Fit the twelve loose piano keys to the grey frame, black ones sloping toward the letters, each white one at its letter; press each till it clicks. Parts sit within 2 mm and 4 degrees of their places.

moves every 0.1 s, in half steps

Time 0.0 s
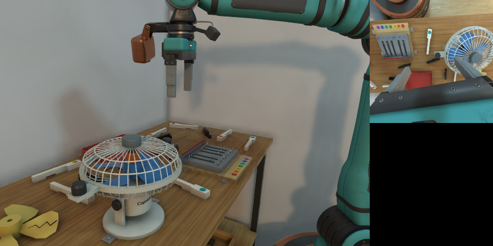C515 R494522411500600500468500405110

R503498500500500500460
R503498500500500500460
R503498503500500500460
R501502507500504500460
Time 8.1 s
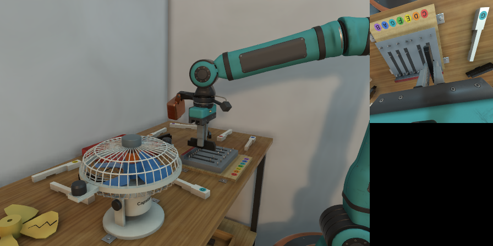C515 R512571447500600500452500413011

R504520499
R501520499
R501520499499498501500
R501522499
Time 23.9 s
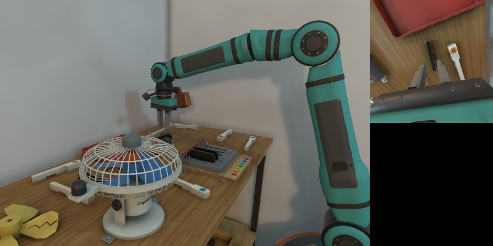C515 R475575510500600500421500561028

R499514499
R499530499
R499540499
R499546499
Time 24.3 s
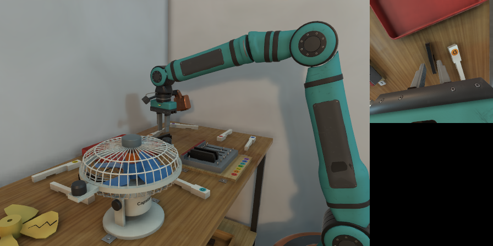C515 R475580510500600500421500561028

R501546499
R501538499
R501528499
R501518499
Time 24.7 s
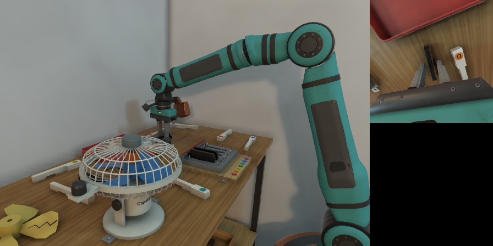C515 R475587510500600500421500561028

R501512499
hold
hold
hold
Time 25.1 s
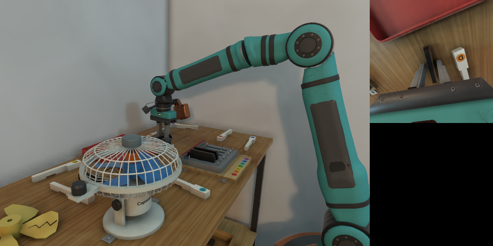C515 R475589511500600500421500561028

R501498499500500500472
hold
hold
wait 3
R500496497
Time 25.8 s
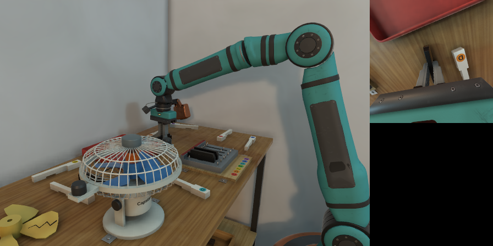C515 R475589511500600500421500561011

R502494496
R505486493500496500500
R510478490500492500500
R521466478500480500500
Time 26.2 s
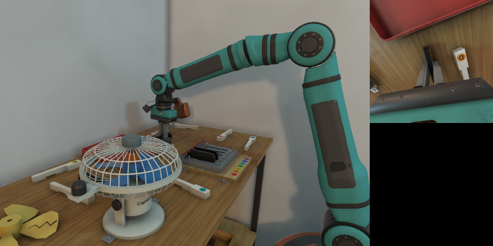C515 R476587510500600500419500559011

R532458467500466500500
R549448449500450500500
R562444437500436500500
R571446426500426500500
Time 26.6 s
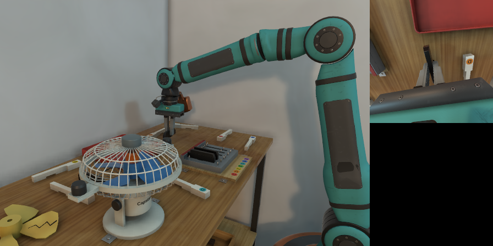C515 R484579501500600500406500533011

R574448421500420500500
R577452418500418500500
R578454419500418500500
R578460419500418500500
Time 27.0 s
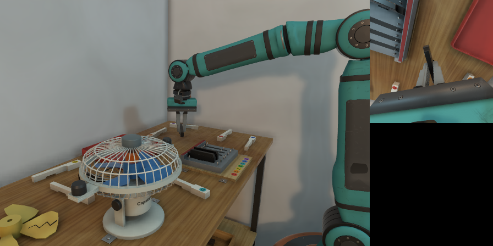C515 R496571488500600500401500486011

R578470419500418500500
R578480419499418499500
R578490419499418499500
R577500421499420499500
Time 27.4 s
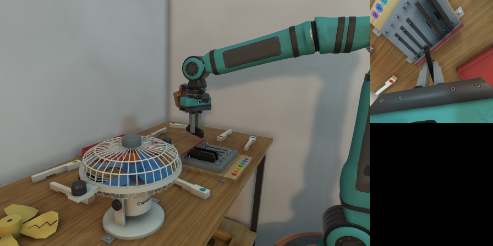C515 R509568475500600500419500441011

R572508425500424500500
R562514437499434501500
R551518450499448501500
R537518466497464500500
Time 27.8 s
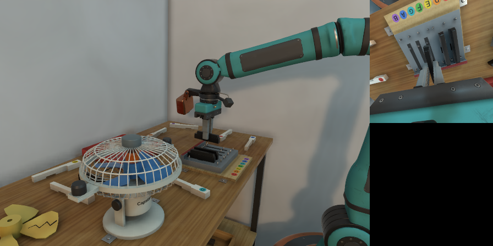C515 R519571464500600500446500416011

R522516480500478500500
R510512488
R506506495500496500500
R503502497
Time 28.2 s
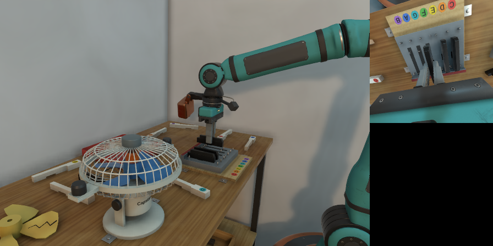C515 R521573462500600500452500412011

hold
hold
R501504499
R501510499
R501518499
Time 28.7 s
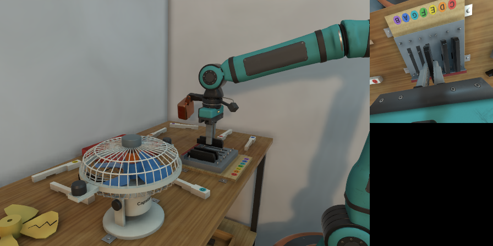C515 R521574462500600500452500412011

R503520500
R503522500
R500522500
R500522500
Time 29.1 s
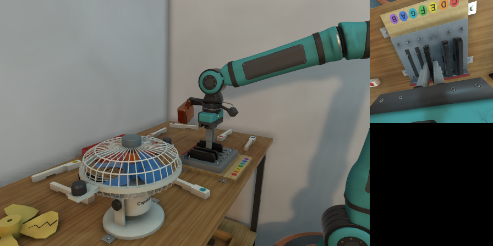C515 R521578463500600500452500412011

R501520499
R503518500
R501518499
R501518499
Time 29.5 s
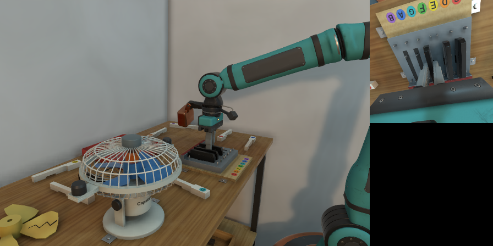C515 R521581463500600500452500412011

R501520499
hold
hold
R501510499
R501502499
R501498499
R501492499
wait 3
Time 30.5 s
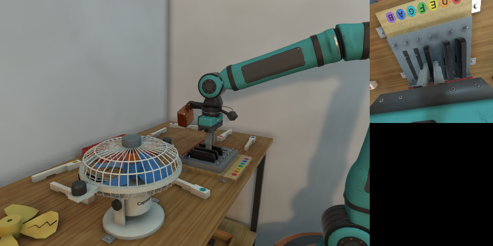C515 R521581463500600500452500412011

R501492499500500500510
R501492499500500500506
hold
hold
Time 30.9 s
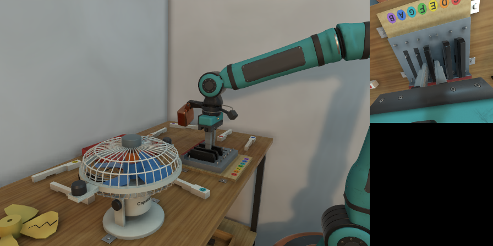C515 R521580463500600500452500412017

R501498499
R501496499
R501488499
R501476499
R499454499
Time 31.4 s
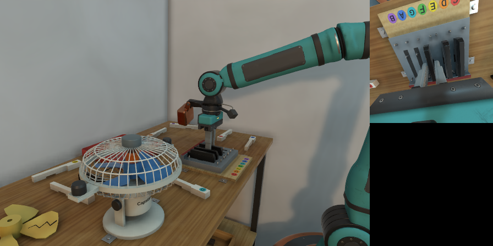C515 R521579462500600500452500412017

R496432496
R478418488
R456418476499500499500
R426436462499500496500
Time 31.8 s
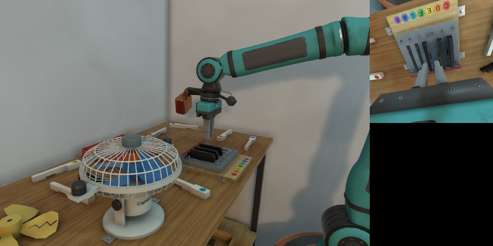C515 R517567461500600500452500413017

R396460446497500494500
R374484434496500493511
R357502425495498494500
R352510422495498494500
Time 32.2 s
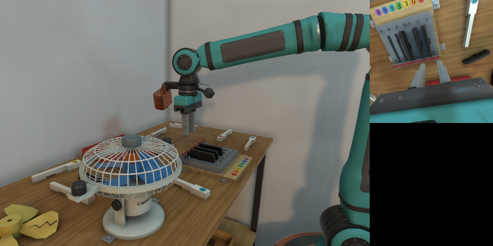C515 R498563451504600498452501412028

R347514421495500494500
R347516421496500493500
R345516420496500493500
R346516419495500494500
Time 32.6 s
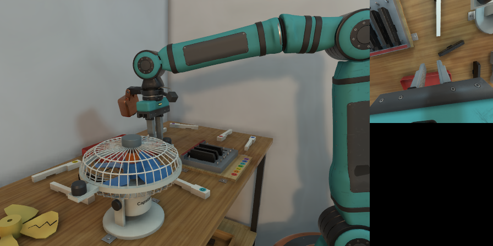C515 R472565438509600496452501412028

R347516421495500494500
R352518422495500494500
R356520427495500494500
R372524436495500494500
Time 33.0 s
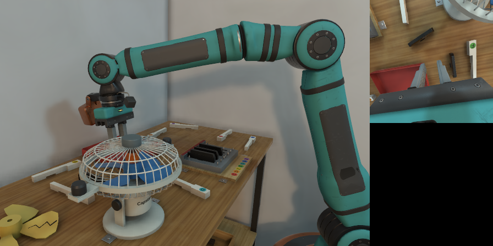C515 R447568425513599494452501412028

R396528446496500496500
R426530462
R457528477
R479522489
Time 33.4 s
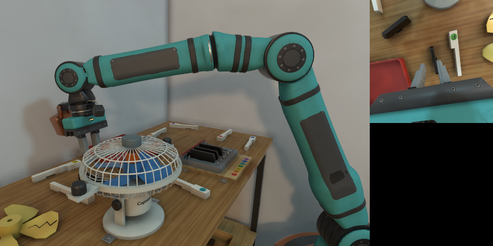C515 R432573418515599492453501412028

hold
R497506500
hold
hold
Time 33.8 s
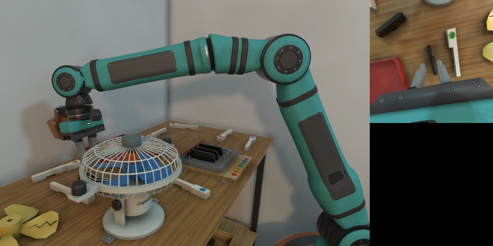C515 R431575417515599492452500412028

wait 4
R503496503
hold
hold
R504496502
hold
hold
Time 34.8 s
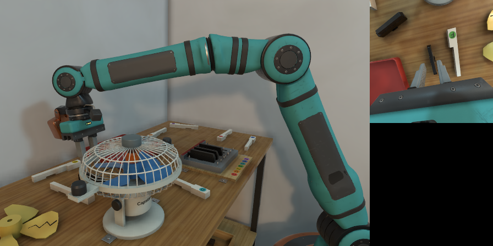C515 R431575417515599492452500412028

R501504501
R501514501
R501530501
R501540501
